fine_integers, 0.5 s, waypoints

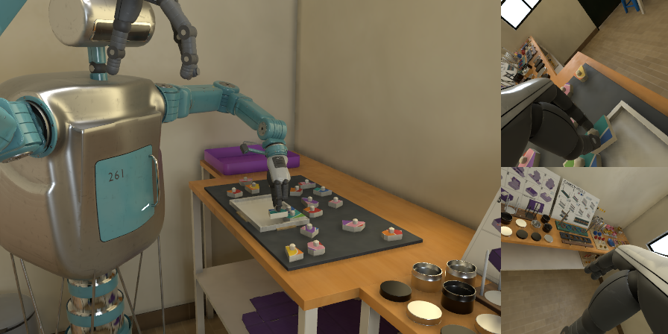R 467 -322 474, 0 0 -100, 100 0 0, 96, tips 15 -12 123, 21 106 124, 4 106 125. L 401 309 70, 0 0 -100, -63 77 0, 2, tips 15 -34 124, 16 -57 126, 6 -45 64. Base. Camera 810 -779 496, -40 88 -26, 91 41 0
46719,-32209,47439,-22197,-22222,-6,9600,1503,-1200,12308,2122,10562,12426,404,10631,12533,40133,30876,7035,-10559,29578,-28,230,1510,-3384,12435,1581,-5746,12574,646,-4481,6380,0,0,0

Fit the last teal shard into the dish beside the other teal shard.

46720,-32212,47437,-22196,-22221,-5,9600,1500,-1198,12309,2123,10560,12426,403,10630,12534,40511,30746,6456,-10690,29545,-163,0,1569,-4202,12204,1687,-4975,12252,643,-4477,6359,-2,1,0
